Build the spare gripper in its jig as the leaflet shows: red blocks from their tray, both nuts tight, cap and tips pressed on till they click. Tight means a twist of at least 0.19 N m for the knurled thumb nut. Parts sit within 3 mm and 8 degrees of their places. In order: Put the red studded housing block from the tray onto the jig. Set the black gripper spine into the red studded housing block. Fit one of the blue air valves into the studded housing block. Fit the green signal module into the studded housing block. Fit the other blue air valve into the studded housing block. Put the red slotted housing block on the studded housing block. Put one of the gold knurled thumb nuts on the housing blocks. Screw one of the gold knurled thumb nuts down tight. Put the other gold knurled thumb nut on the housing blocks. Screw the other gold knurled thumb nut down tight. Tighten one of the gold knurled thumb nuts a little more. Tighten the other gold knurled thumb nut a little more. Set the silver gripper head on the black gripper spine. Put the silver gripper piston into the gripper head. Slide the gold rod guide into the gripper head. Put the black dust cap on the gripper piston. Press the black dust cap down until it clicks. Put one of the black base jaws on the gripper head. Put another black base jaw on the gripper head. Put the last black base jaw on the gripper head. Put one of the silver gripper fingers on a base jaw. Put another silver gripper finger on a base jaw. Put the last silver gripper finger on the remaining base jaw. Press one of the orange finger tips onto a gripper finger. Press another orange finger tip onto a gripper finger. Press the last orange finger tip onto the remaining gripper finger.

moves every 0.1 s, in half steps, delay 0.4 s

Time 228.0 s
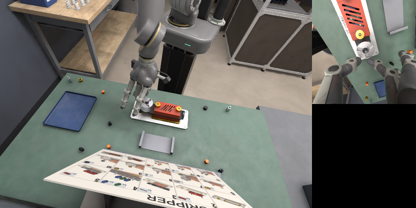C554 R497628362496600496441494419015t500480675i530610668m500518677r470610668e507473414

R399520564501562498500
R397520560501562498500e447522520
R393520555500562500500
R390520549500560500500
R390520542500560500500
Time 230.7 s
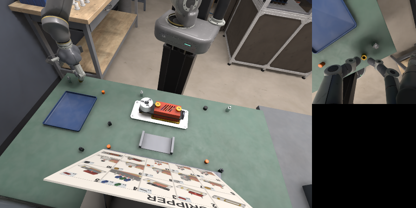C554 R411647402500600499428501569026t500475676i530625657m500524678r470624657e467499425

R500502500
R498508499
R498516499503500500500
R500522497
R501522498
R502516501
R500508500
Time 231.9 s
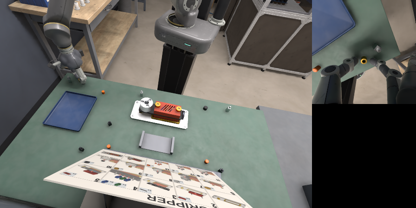C554 R411652402500600500428500569032t500471676i530625657m500527678r470624657e464503423

Rt500504499i500499501m500494498r500499501
Rt500509497i500496503m500487495r500494505
Rt500513495i500492507m500480492r500493506
Rt500513496r500492506
R500498500i500492506r500492506
R503492500i500492506r500492506
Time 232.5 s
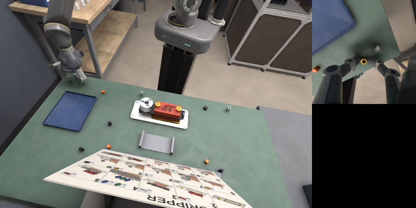C554 R411652402500600500428500569018t500477675i530623658m500518676r470623658e464503423

R508484496i500492505m500484494r500492505
R520478490i500492505r500492505
R535474484i500492505r500492505
R553470473i500492505r500492505
R569466465500498500500i500493504r500492505
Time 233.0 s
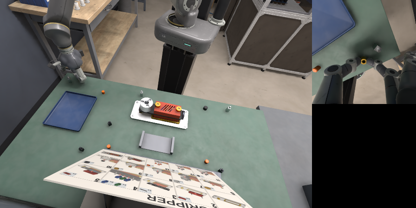C554 R411651402500600500428500569013t500480675i530613667m500516676r470612667e465501423

R588466456
R600468451502498501500e561454473
R608470447i500498501r500499500
R611472446
R611474446501498498500
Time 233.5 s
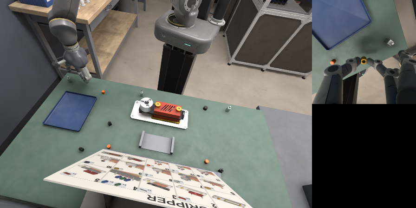C554 R425643395500600500427500569013t500480675i530601674m500516676r470600674e477491418

R612474445i500498501r500498501
R612474445501498498500
R612474445500498500500
R612474445500498500500e564478488
R610474445
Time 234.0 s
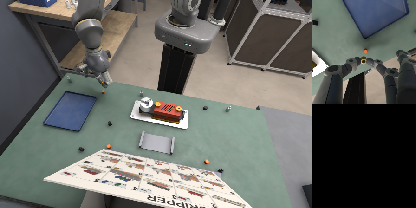C554 R455635380499600501426498568013t500480675i530599675m500516676r470598675e496480410

R603476450501498498500
R595478454
R579482462
R563486470
R543490477500498500500
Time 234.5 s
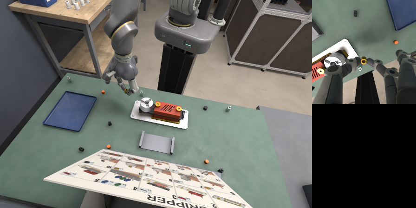C554 R486628364498600501426497567013t500480675i530598676m500516676r470596676e515473406

R526494485
R515496494
R504498498500500497500
hold
hold
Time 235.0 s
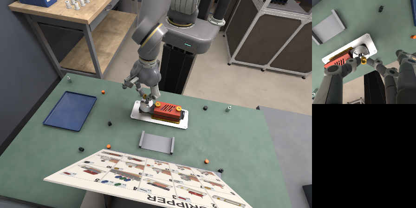C554 R504624355497600502425497566013t500480675i530598676m500516676r470596676e523472404

hold
hold
R499500502
hold
hold
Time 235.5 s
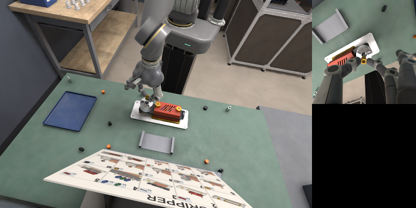C554 R505624355499600502425498566013t500480675i530598676m500516676r470596676e523472405

hold
R500502500
R499506502
R499508502
R498510503500502500500
R498510503
R499510502
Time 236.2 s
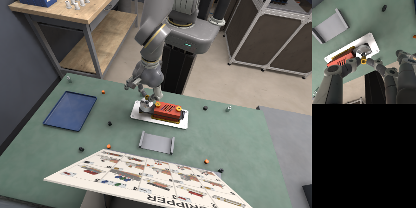C554 R504624355499600502425498566013t500480675i530598676m500516676r470596676e523472404

R500510500
R500510500
R500510500
R500510500
R500510500
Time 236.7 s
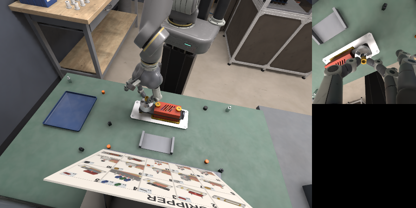C554 R504628355499600502425498566013t500480675i530598676m500516676r470596676e522473402

R500510500
R500510500
R500508500
R500506500
hold
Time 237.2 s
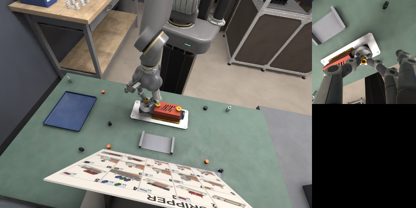C554 R504631355499600502425498566013t500480675i530598676m500516676r470596676e521475400

hold
Rt500507498m500487495r500499500
Rt500502499m500496498
Rt500499500m500501500r500501500
Rt500498500m500502500r500501500
Rt500497500m500503500
